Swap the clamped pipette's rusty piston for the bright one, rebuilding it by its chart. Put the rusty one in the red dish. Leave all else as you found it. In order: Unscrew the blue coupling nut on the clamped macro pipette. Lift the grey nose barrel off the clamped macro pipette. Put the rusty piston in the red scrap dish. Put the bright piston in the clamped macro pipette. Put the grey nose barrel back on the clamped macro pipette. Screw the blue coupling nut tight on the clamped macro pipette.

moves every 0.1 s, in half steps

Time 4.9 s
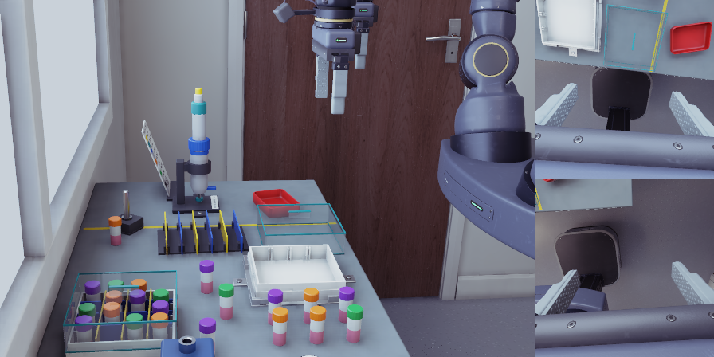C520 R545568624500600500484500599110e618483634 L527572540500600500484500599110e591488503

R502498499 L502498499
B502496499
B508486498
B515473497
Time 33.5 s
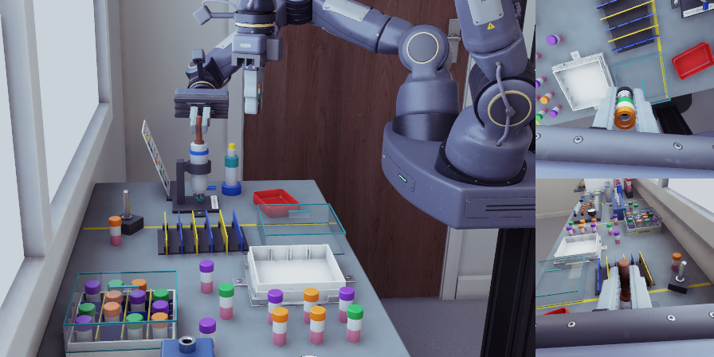C520 R467595578504526404400500495010e516540678 L496573530500600501522499598018e568489519

L553488415
L547488423
L536492441
L524494463
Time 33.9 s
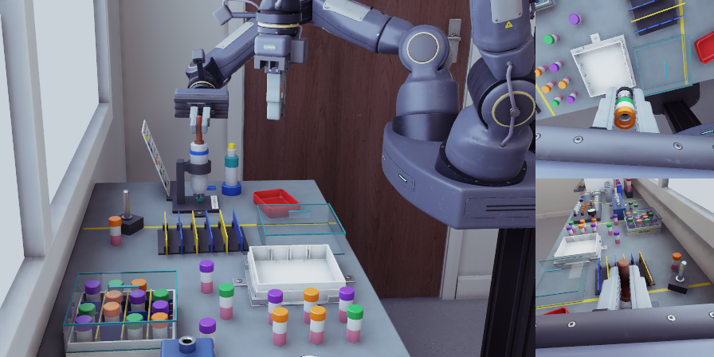C520 R467595578504526404400500495010e516540678 L505572516500600501522499598018e578487514

L514496483
hold
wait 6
R502494499
R502488499
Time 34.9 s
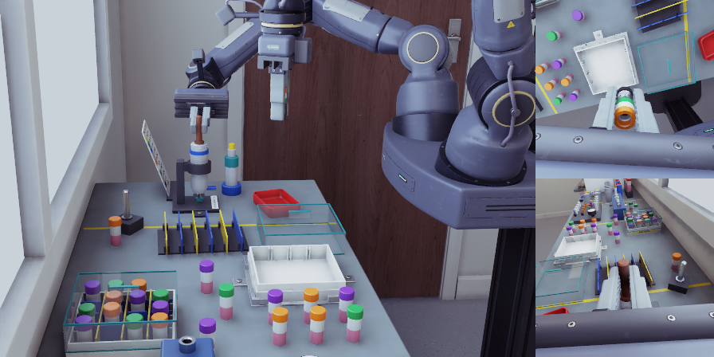C520 R467595578504526404400500495010e516540678 L505571515501600500522499598018e580487514

R502478499 L502498501
R502464501 L502498501
R506454500500500500500
R508458500506500500500
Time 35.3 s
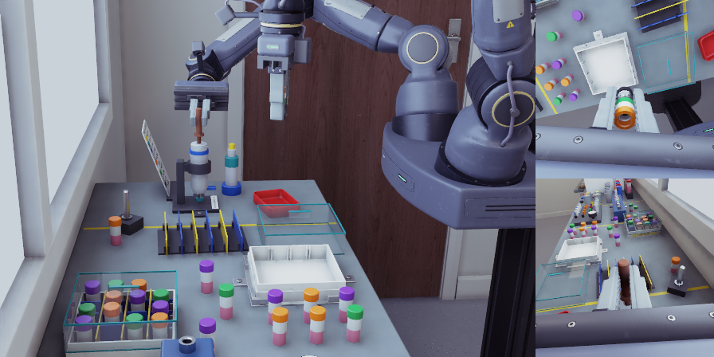C520 R467589578504527404400500495010e518535678 L505571515501600500522499598018e580487514

R516482499521498502500
R523500499535498504500
R532512496545498505500
R535518498552498505500
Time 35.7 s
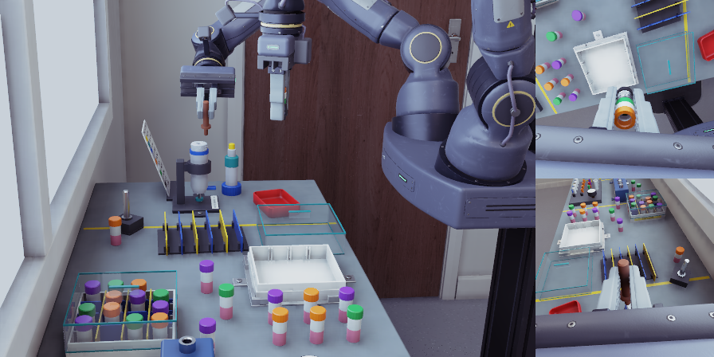C520 R471588578505548412400499494010e522521672 L505571515501600500522499598018e579487514

R535520500554498504500
R534520500552498505500
R536520502552498505500e532436413
R536518502554498504500
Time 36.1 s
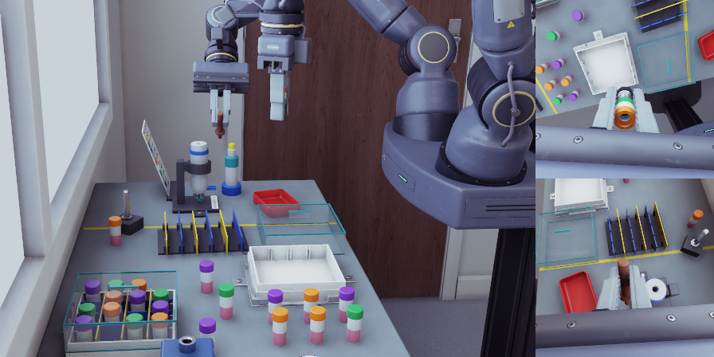C520 R478592578504577436400498492010e528506657 L505571515501600500522500598018e579487514

R537518503554498504500
R535520504552498505500
R535528504552498505500
R537538503554498504500
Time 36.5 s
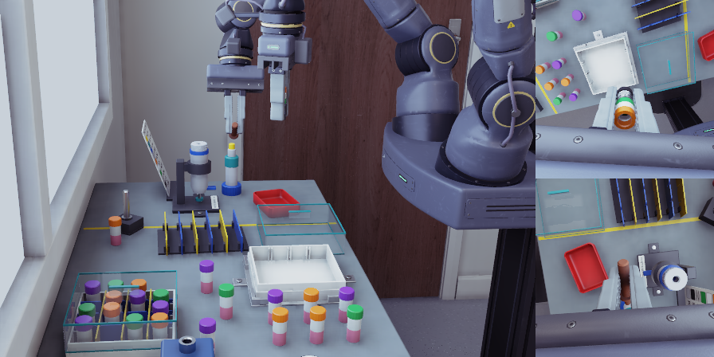C520 R485597578501595469401498490010e535498638 L505571515501600500522499598018e579487514

R539552505554496504500
R539560505554496504500
R537560505552498505500
R535554504547498504500
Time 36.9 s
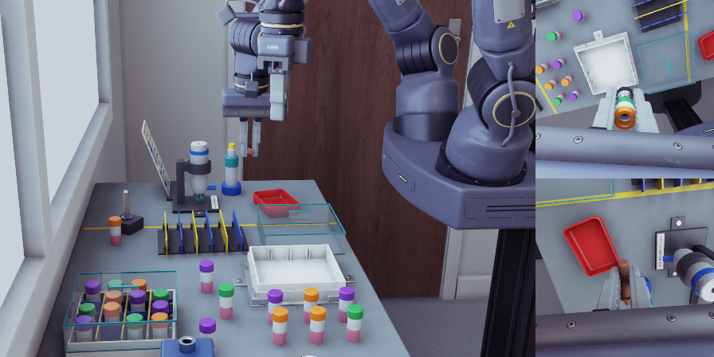C520 R493609579499600507401500488010e538501616 L505571515501600500522499598018e579487514

R528542504535498504500
R518526503522500504500
R509510503511500501500
hold
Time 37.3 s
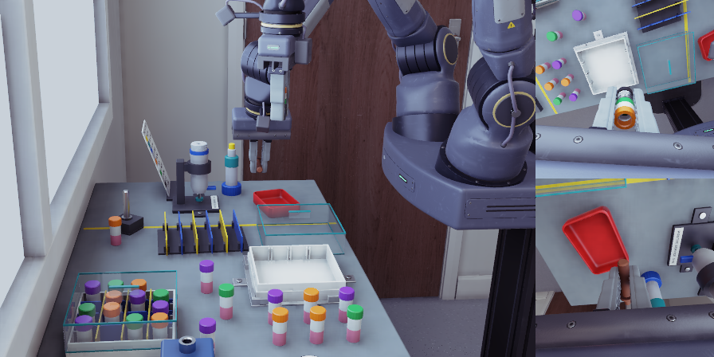C520 R497615579496597526401500487010e540505604 L505571514501600501522499598018e579487514

hold
hold
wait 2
R501500504
hold
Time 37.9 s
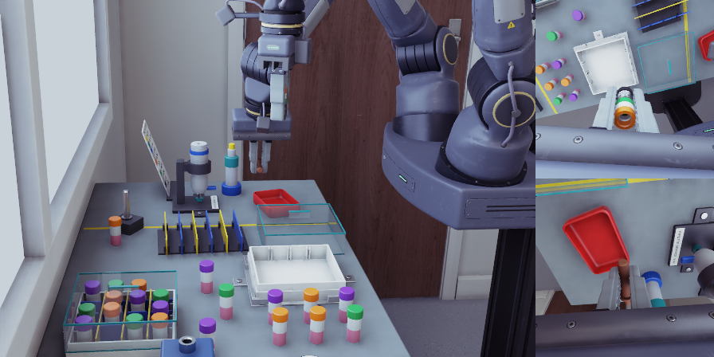C520 R497616579497597526401500487010e540505604 L505571514501600501522499598018e579487514

hold
hold
R515506500
R528514496
R541530492501500502500
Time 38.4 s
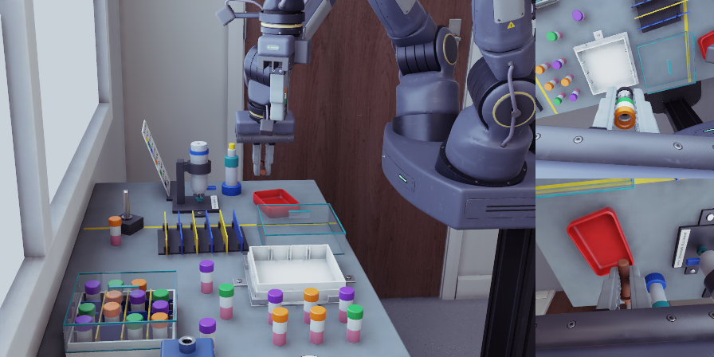C520 R499617579497597526401500487010e541505604 L505571514501600501522499598018e579487514

R547544490
R538554493
R522556497
R509548501
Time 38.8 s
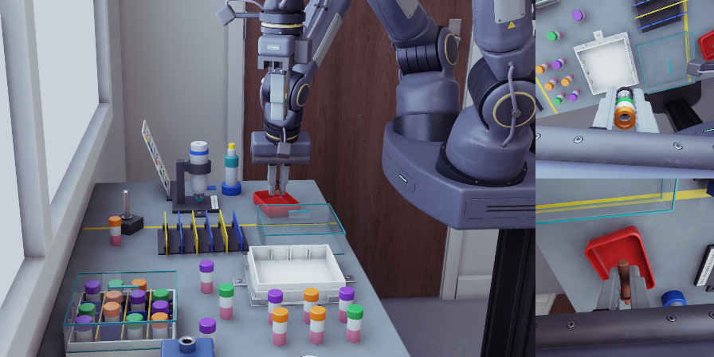C520 R506628577496596526401500487010e541509597 L505571514501600501522499598018e579487514

R503538503
R501524502
R501514502500500500512
hold
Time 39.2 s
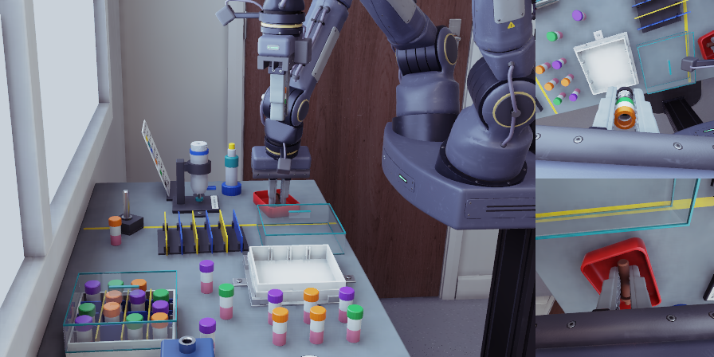C520 R506634577496596526401500487010e539513595 L505571514501600501522499598018e579487514

hold
hold
hold
hold
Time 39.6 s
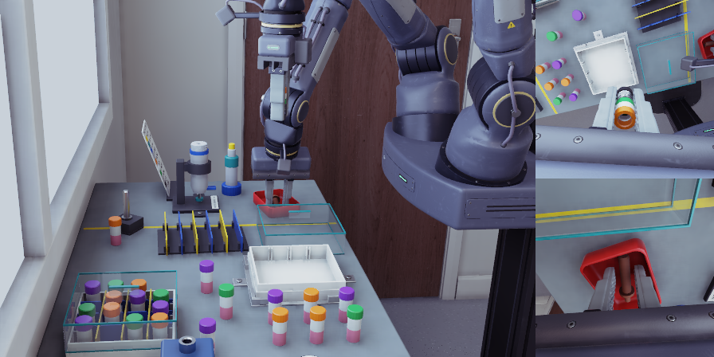C520 R506634577496596526401500487022e539513595 L505571514501600501522499598018e579487514

R502500501
hold
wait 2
R501488502
R501476502
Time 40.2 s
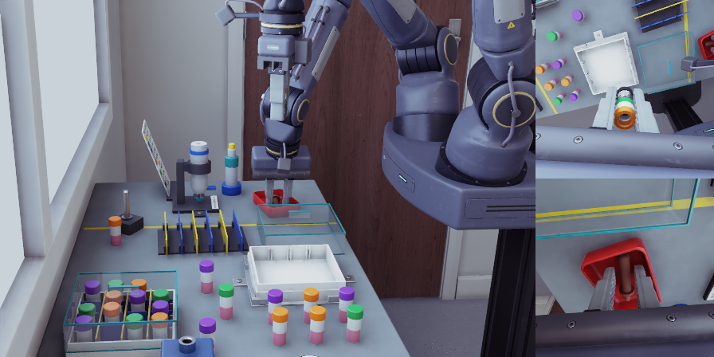C520 R506633577496596526401500487022e540513595 L505571514501600501522499598018e579487514

R500458500498502501500
R496442499496506501514e518468519
R481434491493514504500e517468522
R466430485490526509500e511472524
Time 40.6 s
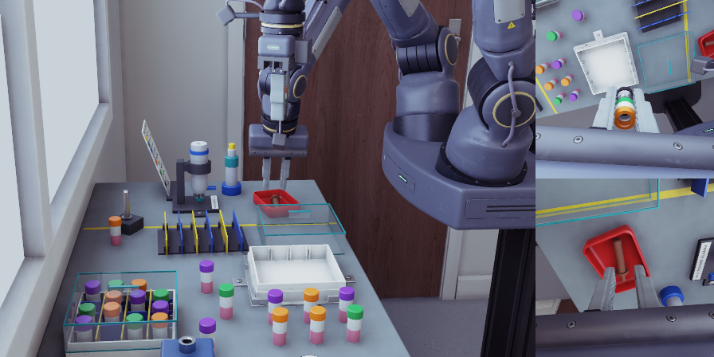C520 R504621576496597523400497494022e543507599 L505571514501600501522499598018e579487514

R449430478487536512500
R442432474483542514500
R437432471481546514500
R437430471479546515500
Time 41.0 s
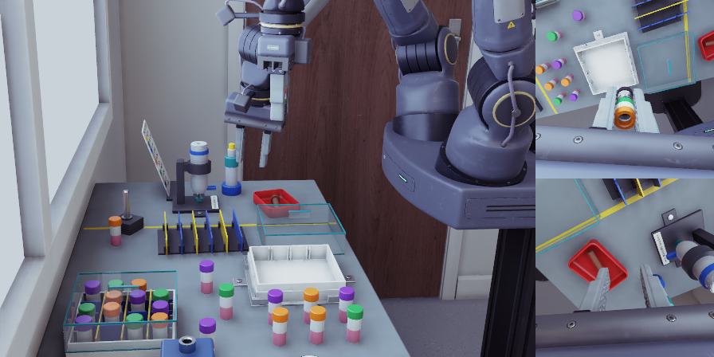C520 R491607570492599513404489525036e544503604 L505571514501600501522499598018e579487514

R435430472479546515500
R437434471481546514500
R435444472481546514500
R435462472480546517500
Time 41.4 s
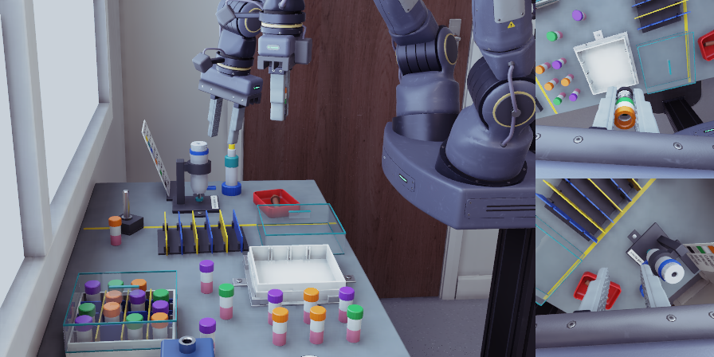C520 R477594564484599503419486557036e544502605 L505571514501600500522499598018e579487514

R435492472480546517500
R437518471481544514500
R433532472481546514500
R434536474482546516500
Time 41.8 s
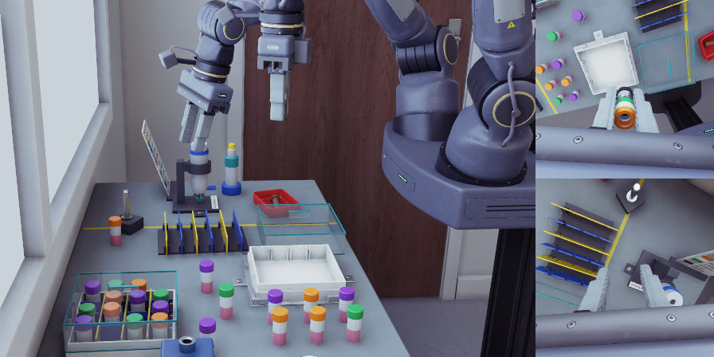C520 R463598557474596497445488582036e539509600 L505571514501600500522499598018e579487514

R436536476482544516500
R438536475479544515500
R439536477479542515500
R441534478481540514500
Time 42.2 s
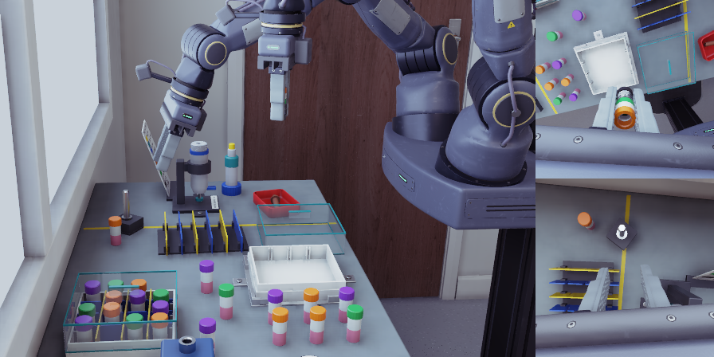C520 R450606552463593494474496596036e535520593 L505571514501600500522499598018e579487514

R457524484487530512500
R472516490492520509500
hold
R498502501498504501500
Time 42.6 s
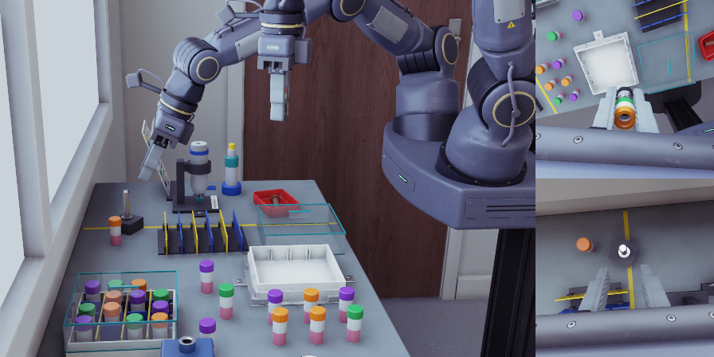C520 R444610550458591495487500599036e533528589 L505571514501600501522499598018e580487514

hold
hold
R492508502500498500492
R481518500
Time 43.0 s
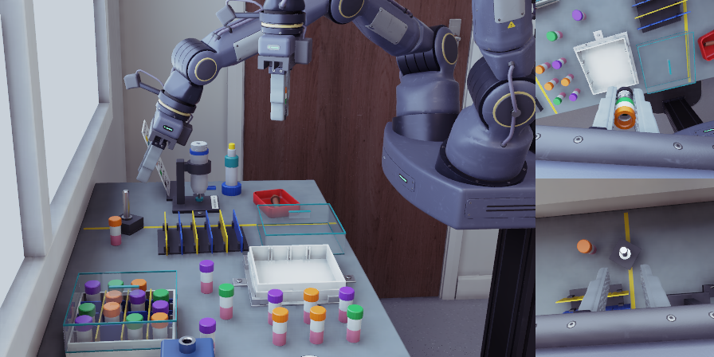C520 R443611549458591494487500599036e532529589 L506571514501600501522499598018e579487514

R468536499
R463546497
R468548499
R480538498
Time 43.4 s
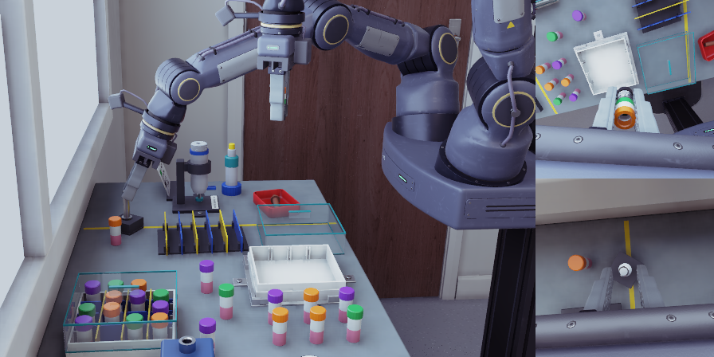C520 R436620549458591495487500599028e526541590 L505571514501600501522499598018e579487514

R489526499
R496516501
hold
hold
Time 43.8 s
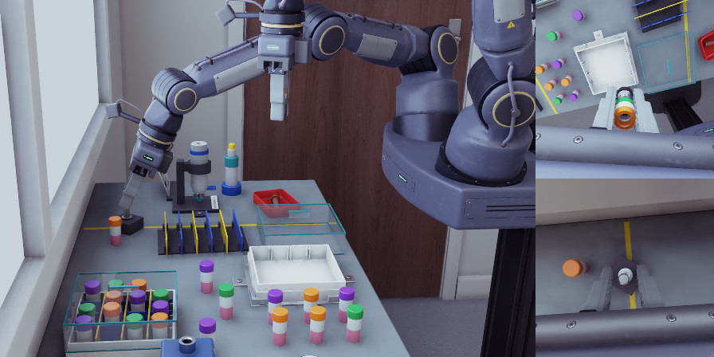C520 R435623548458591494487500599028e524546590 L505571514501600501522499598018e580487514

hold
R501498502500500500472
hold
hold
R503498503
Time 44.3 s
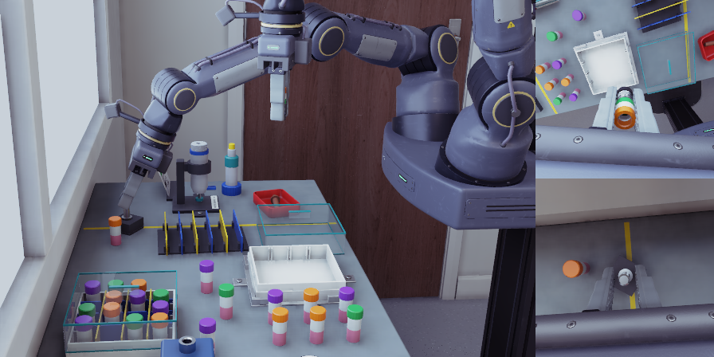C520 R435623548458591495487500599017e524547590 L505571514501600501522499598018e580487514

hold
hold
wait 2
R502492501
R502482501
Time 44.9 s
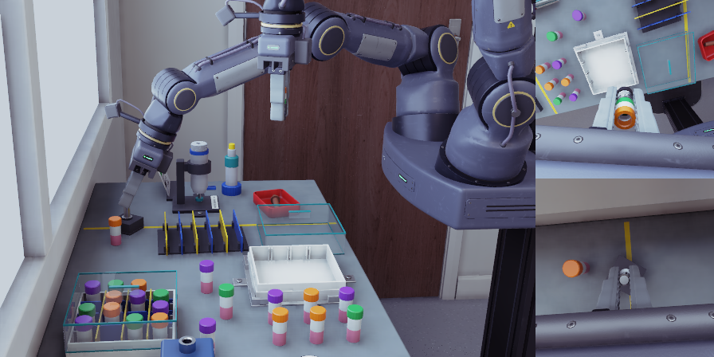C520 R435623548458591495487500599010e524547590 L505571514501600501522499598018e580487514

R502462501
R503442503
R503416503
R503398503
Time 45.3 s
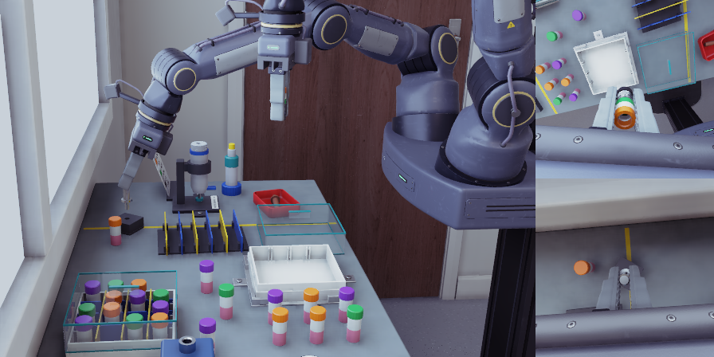C520 R435612548458591494487500599010e525540591 L505571514501600501522499598018e580487514

R506394505500498500500
R510400512500494500500
R523424527500484500500
R537448539500474500500e535406531
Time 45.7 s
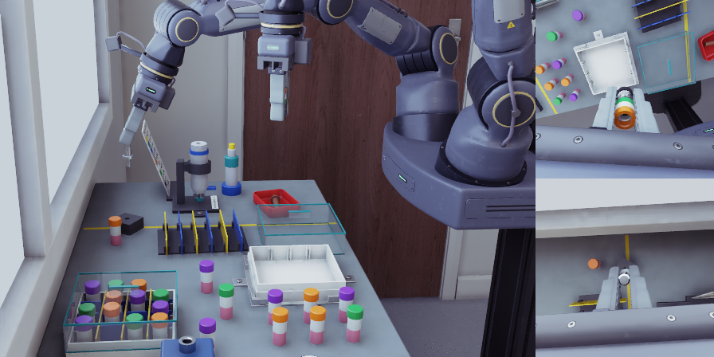C520 R437592551458591492481500598010e529527595 L505571514501600501522499598018e580487514

R549472550500466500500
R553480557500462500500
R555486558500460500500
R556488560500460500500 L501498504
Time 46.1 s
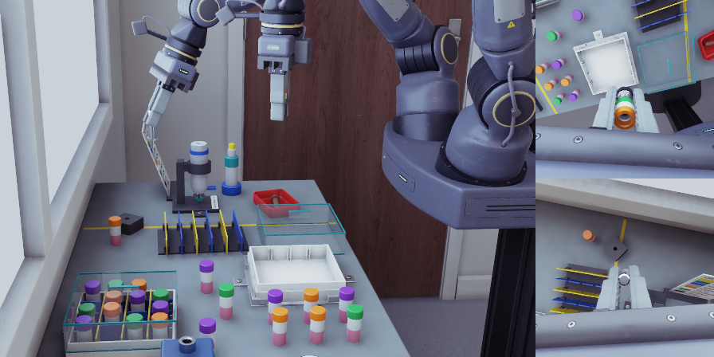C520 R447588561461590481456500590010e536508607 L505571514501600501522499598018e579487514

R558488560502460499500 L500498513
R557488558501460498500 L499498525
R555488556499460498500 L497498545
R553490557500462500500 L494498562
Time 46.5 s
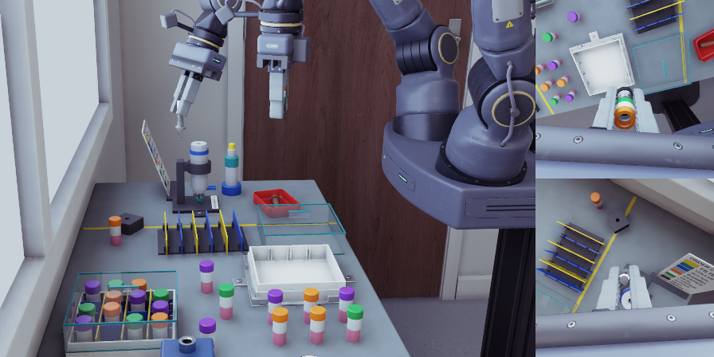C520 R459585573469590471432500573010e539497624 L505571519501600500522499598018e579487515

R544500547500470500500 L493498571
R533510534500478500500 L493498571
R518518518499488498500 L496498554
R508516506 L496498535
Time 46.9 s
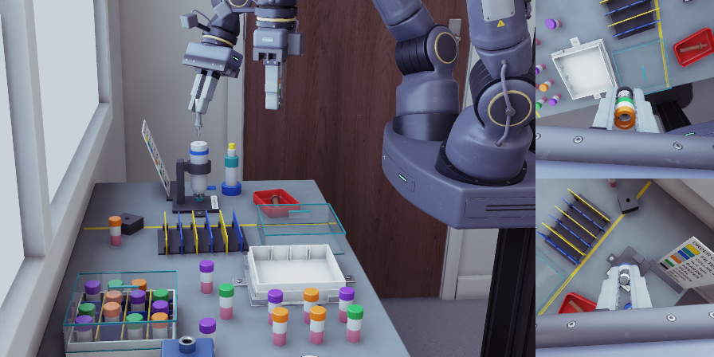C520 R466587580474590466420500561010e540495635 L503571533501600500522500598018e576487518

R502510501502500499500 L500500515
L502500506
L502498501
hold
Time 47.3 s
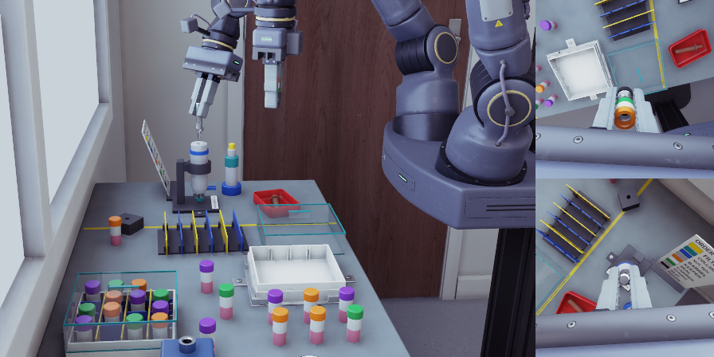C520 R466588580474591467420500560010e539495634 L503571535501600500522499598018e575487518

hold
R502504499
R501508498
R503510497
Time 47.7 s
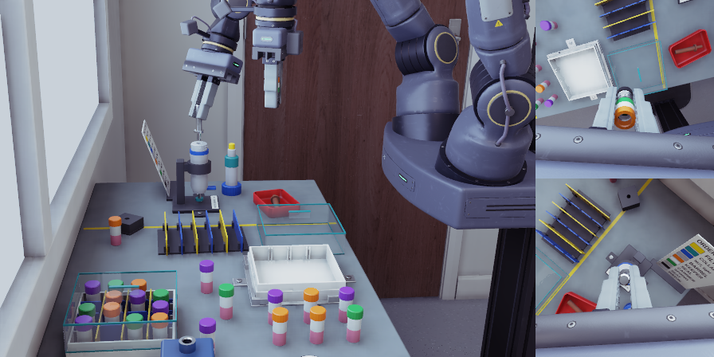C520 R466590580474591467420500561010e539496634 L503571535501600500522499598018e575487518

R502508499
R502510501
R502512501
R502510501
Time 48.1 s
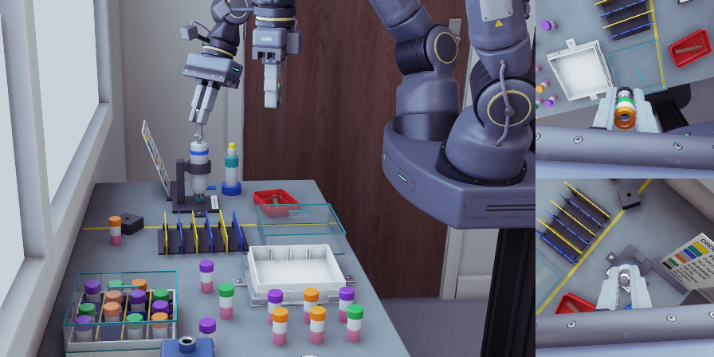C520 R466592580474591467420500561011e538496633 L503571535501600500522499598018e575487518

R502510501
R502514501
R502518501
R502520501
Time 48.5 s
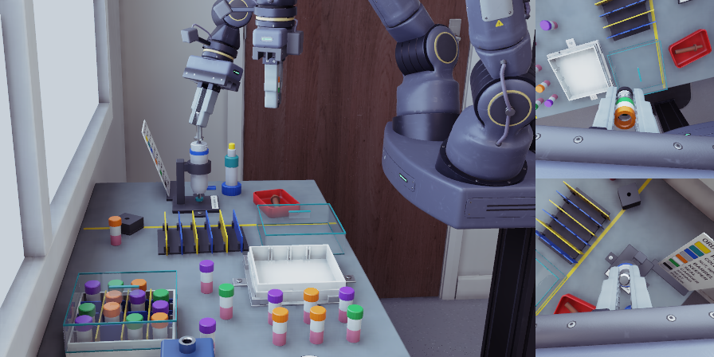C520 R466593580474590466420500561011e537497633 L503571535501600500522499598018e575487518

R502520501
R502522501
R502524501
R502524501
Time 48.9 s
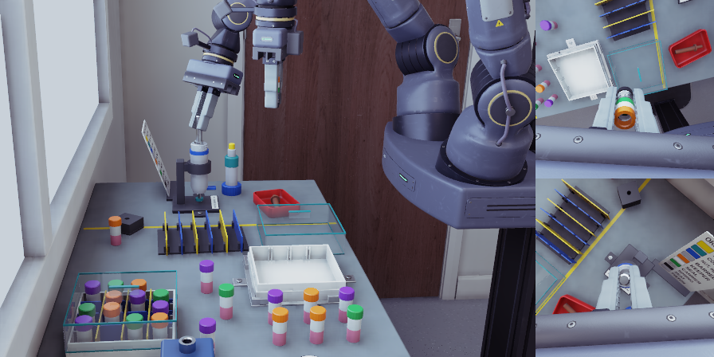C520 R466595580474590466420500561011e536498633 L503571535501600500522499598018e575487519

R502526501
R500498500500500500500
R502498501
hold
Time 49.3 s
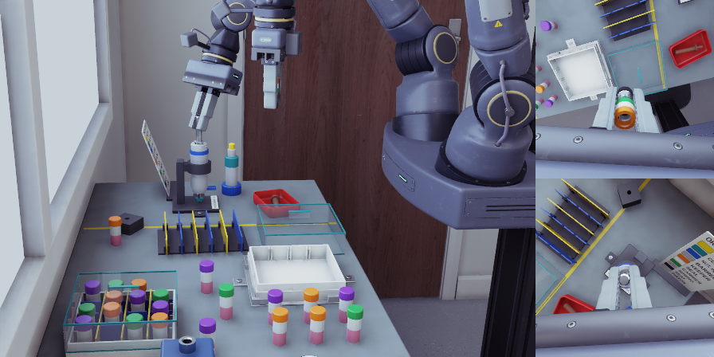C520 R466595580474591466420500561010e536498633 L502571535501600500522499598018e575487519

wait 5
R502496501
hold
hold
hold
R502496501500500500518
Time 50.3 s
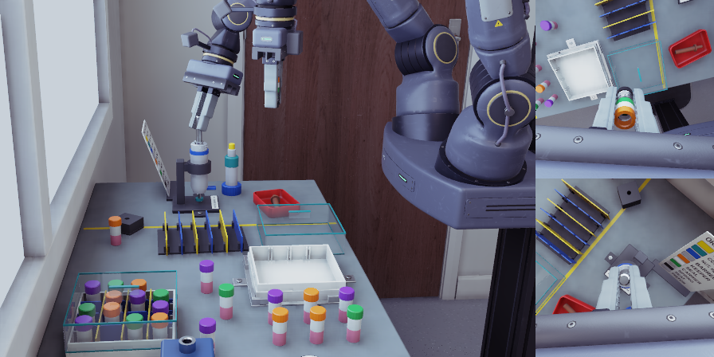C520 R466595580474590466420500561010e537497633 L503571535501600500522499598018e575487518

hold
hold
hold
hold
hold
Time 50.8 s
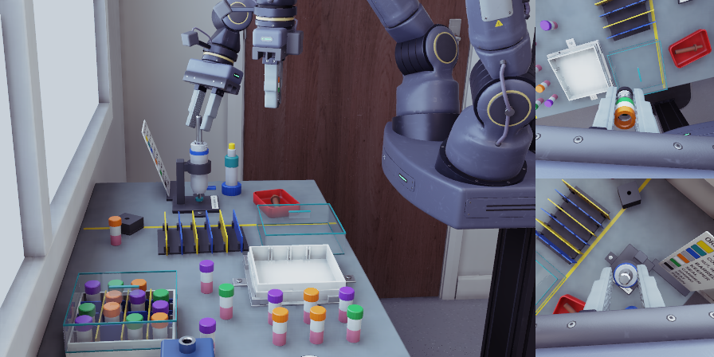C520 R466595580474590466420500561028e537497633 L503571535501600500522499598018e575487518

R503494503
R506486505
R510476512500498500500
R513466523498494501500
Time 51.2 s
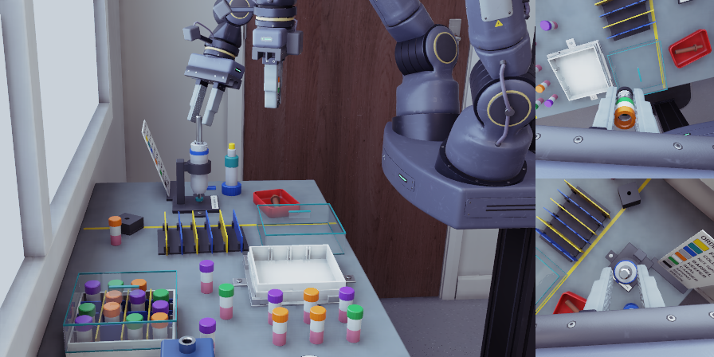C520 R467591581474590466420500560028e538496635 L503571535501600500522499598018e575487518

R520468538492488502522 L496500507
R522480552485480505500 L486500517
R523494562481474506500 L469500535
R525502568479472506500 L449500553
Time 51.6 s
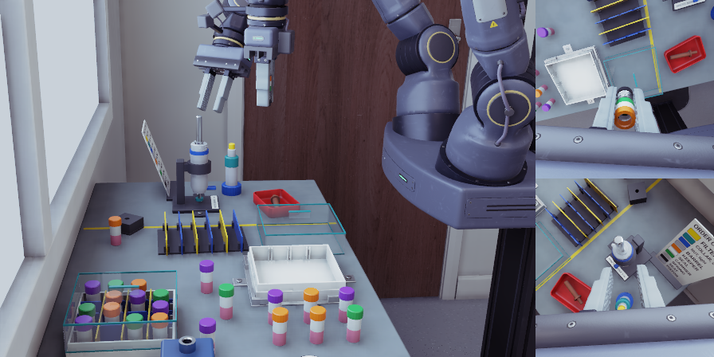C520 R471588592477585453412502547031e541494651 L498571539501600500522499598018e571488520

R526514565479470506500 L435500568
R528530565479468506500 L429500574
R528544563480468508500 L427500575
R529556562480470508500 L428502572
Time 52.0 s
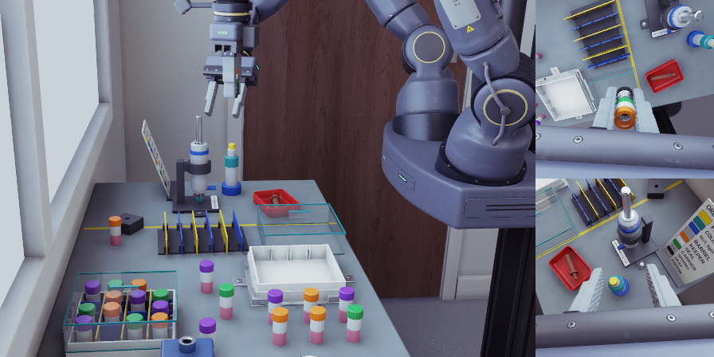C520 R476595605485576437403503526050e540501671 L483572555501600500522499598018e556493529

R529564562479470506500 L429502574
R529564560479470506500 L433504575
R524552551483476507500 L443508574
R517536536489482505500 L462514572
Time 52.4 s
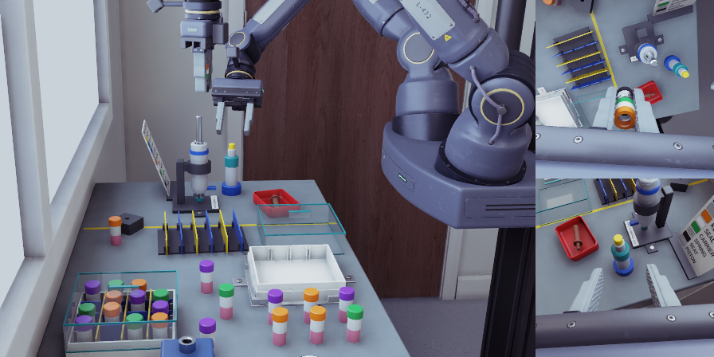C520 R481607617495566425400501507050e537515687 L469573571501600500522500598018e543503541

R512518519494490502500 L479516561
R508508506498496501500 L492512542
L498508521
R503498497500500500500 L502502508
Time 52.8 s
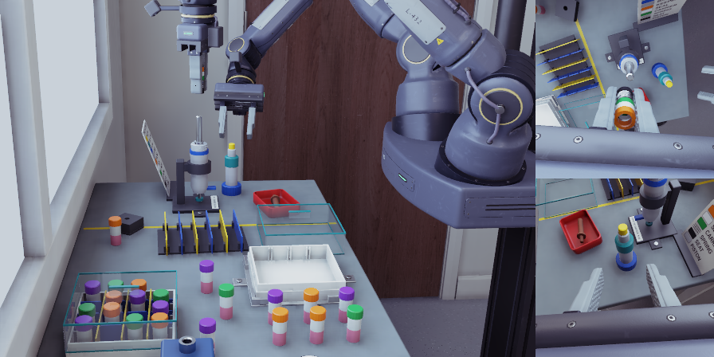C520 R483609619497565424400500504050e536518690 L467576579501600500522500598018e538508547

R501498498
hold
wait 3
R501498498 L503498495
hold
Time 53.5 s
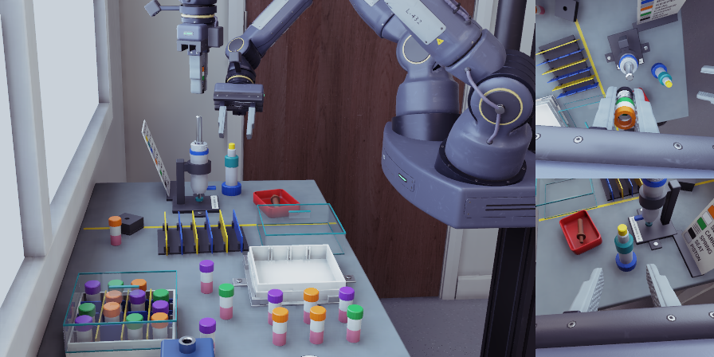C520 R482609619497564424400500504050e536518690 L467576579501600500522500598018e538508547

R503498497
hold
hold
R501508489500500500492 L502506501
R500522479 L503516503
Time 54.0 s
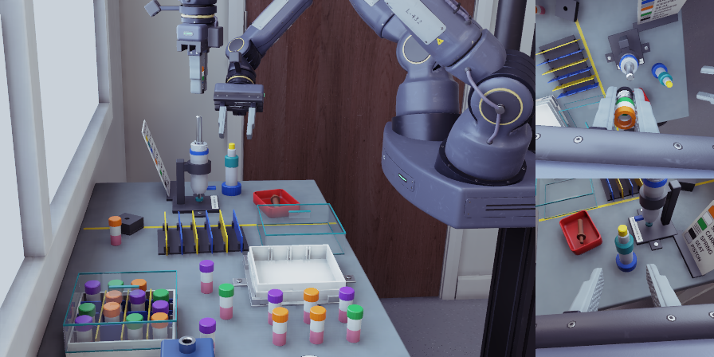C520 R482610618497564424400500504050e535518689 L467576579501600500522500598018e538508547

R500542465 L502532506
R501556454 L502542508
R500560446e454546481 L502544506
R501552448e458542477 L501538502
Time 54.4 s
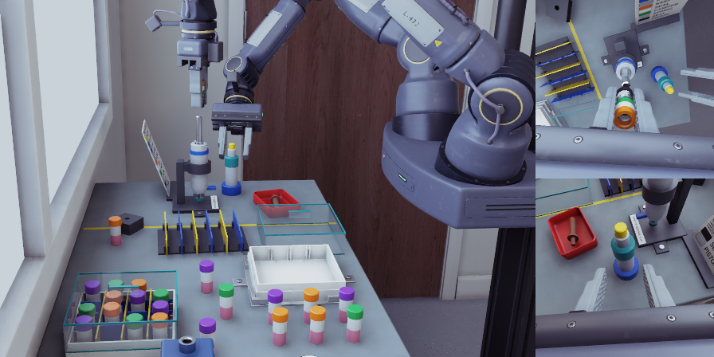C520 R482620609497564423400501504042e528527687 L467584580501600500522500598018e537510548

R500540452e466536479 L502528499
R500528460e473530481 L504518499
R501518470 L504512499
R500510481 L503508497
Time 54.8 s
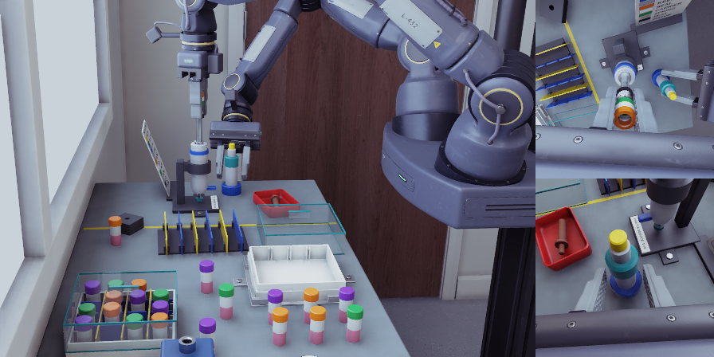C520 R482627601497564423400501504042e522533683 L467589581500600500522500598018e536511548

R501504489
hold
hold
hold
R502498499501500502460 L504512499
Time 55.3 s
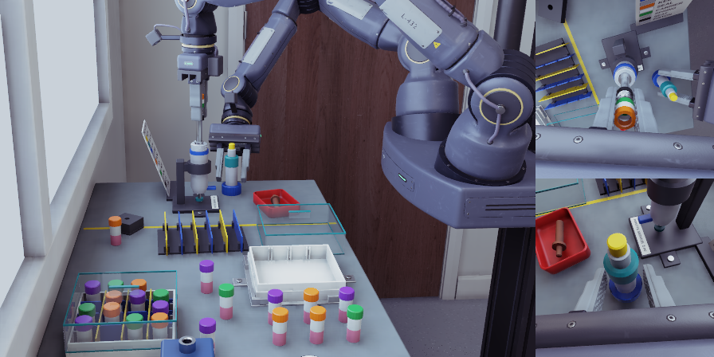C520 R481628600497564424400500504042e521533683 L467590581501600500522499598018e536511548

R502498499501500502460 L502526499
R502498499500500500460 L502540499
R502498499500500500463 L502544499
L504536499
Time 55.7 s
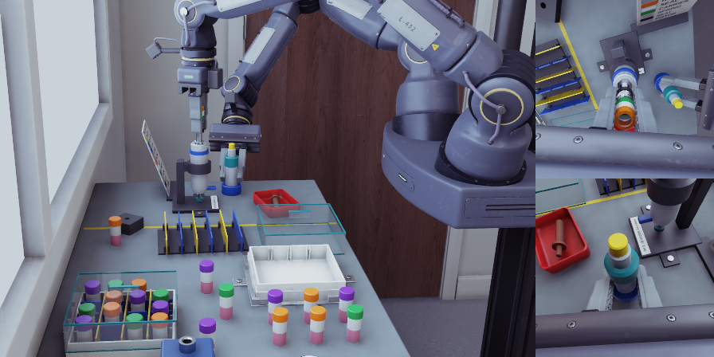C520 R481628600497564424400500504025e522533683 L467597581501600500522500598018e534514549

L501520498
L503516497
R501500498
hold
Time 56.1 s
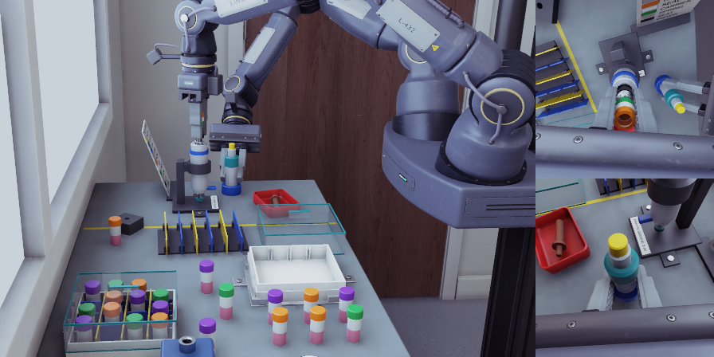C520 R482628600497564424400500504025e521533683 L467599581500600501522499598018e533514549

hold
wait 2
L504514499
L504522499
L503526497
